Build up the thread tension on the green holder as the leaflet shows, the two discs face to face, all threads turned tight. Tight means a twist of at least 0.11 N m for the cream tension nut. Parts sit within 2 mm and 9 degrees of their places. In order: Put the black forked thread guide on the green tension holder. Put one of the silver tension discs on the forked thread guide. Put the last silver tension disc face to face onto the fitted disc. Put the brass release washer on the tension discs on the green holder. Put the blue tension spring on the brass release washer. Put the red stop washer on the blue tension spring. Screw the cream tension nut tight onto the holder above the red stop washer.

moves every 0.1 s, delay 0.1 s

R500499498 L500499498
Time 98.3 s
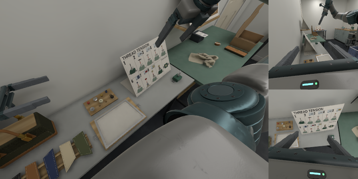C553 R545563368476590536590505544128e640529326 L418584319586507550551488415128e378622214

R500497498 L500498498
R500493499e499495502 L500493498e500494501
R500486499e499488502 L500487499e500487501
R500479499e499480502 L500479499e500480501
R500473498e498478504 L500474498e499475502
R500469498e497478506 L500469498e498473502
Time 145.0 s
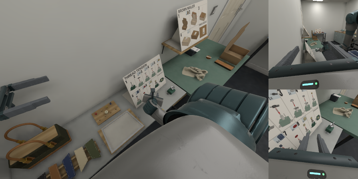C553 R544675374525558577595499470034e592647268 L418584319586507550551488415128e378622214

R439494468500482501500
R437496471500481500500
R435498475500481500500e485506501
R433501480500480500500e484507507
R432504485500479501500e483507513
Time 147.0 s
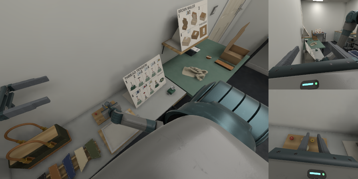C553 R446693360451558564579500561034e562654293 L418584318586507550551488415128e379622213

hold
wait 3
R502499500
hold
hold
hold
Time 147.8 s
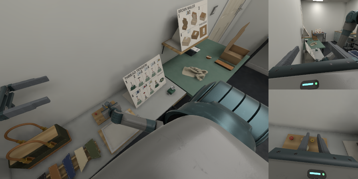C553 R446693361450558564579500561034e562653294 L418584318586507550551488415128e379622214

R501505500
R501511500
R501515500
R500514500
hold
R501504499
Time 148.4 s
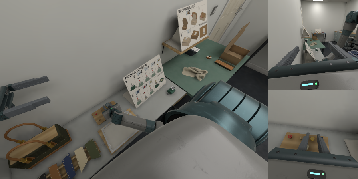C553 R446698361450558564579500561034e561654293 L418584318586507550551488415128e379622214

R501500499
hold
R501499500500500500466
hold
hold
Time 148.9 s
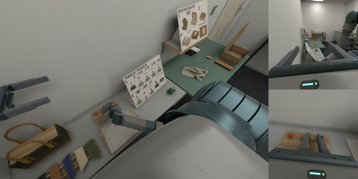C553 R446699361450558564579500561019e561654293 L418584318586507550551488415128e379622214

hold
R501498499
R501494499
R501490499
R501484500
R501481500
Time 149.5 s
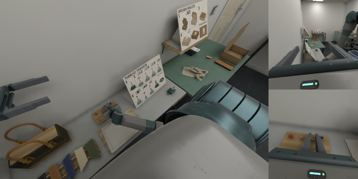C553 R446698361450558564579500561018e561654293 L418584318586507550551488415128e379622214

R500482500
R501486500
R501491500
R501495500501500500500
hold
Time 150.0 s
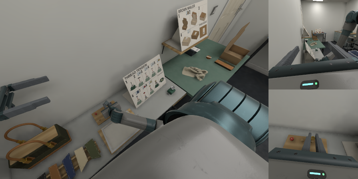C553 R446691361450559564579500561018e562653295 L418584318586507550551488415128e379622214

hold
hold
R509497499500502500500e502501494
R519493498500505500500e507502488
R535487497500510500500e514502479
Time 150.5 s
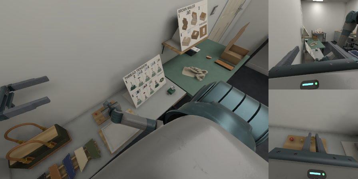C553 R448690361451558565580500560018e562653294 L418584318586507550551488415128e379622213

R548481496500514500500e519501472
R559477495500517500500
R565475495501519500500
R568475494501521500500
R570475495501522500500
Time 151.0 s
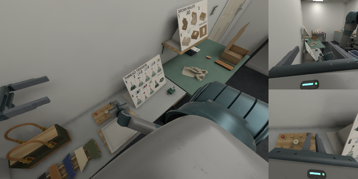C553 R470682359466558574591500541018e571653283 L418584318586507550551488415128e379622214

R571476498500522500500
R571478501500521500500e517496470
R572481506501521499500
R572485511501521499500
R571488517501521499500
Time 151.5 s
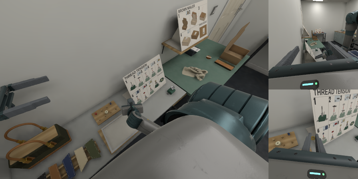C553 R501672359491558581599501511018e581651269 L418584319586507550551488415128e378622214

R570492522500520500500
R569496527500519500500
R567498531500519500500
R566500533500518499500e509497510
R565500533500518499500
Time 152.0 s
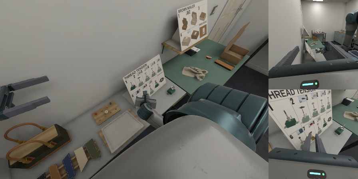C553 R530670370514558580598501482018e588648268 L418584319586507550551488415128e378622214

R564501532500518500500
R563501533501518500500
R564501533501517500500
R564501533500517499500
R563500532500517500500e503498522
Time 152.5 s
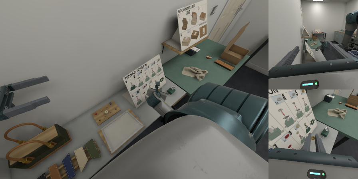C553 R559671385535558574590500457018e593647274 L418584319586507550551488415128e378622214

R563500532500517500500e500498524
R561501530500517500500
R558502529500516499500
R548508524500512499500
R537514519500508500500
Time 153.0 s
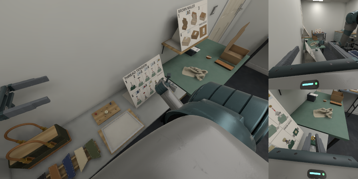C553 R585672399552558562577500436018e594645284 L418584318586507550551488415128e378622214

R525517511
R514514506
R506508502
R502503500
hold
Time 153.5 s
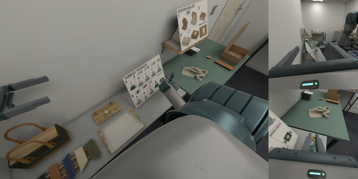C553 R594678404555558559573500432018e595644288 L418584318586507550551488415128e378622214

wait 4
R499499499
hold
hold
hold
R500501499
R500504499
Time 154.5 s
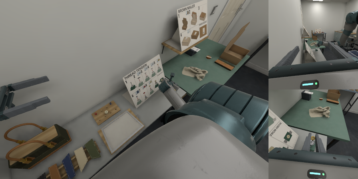C553 R594678404555558559573500432018e595644288 L418584318586507550551488415128e378622214

R500505499
R500505499
R500505499
R500505499
hold
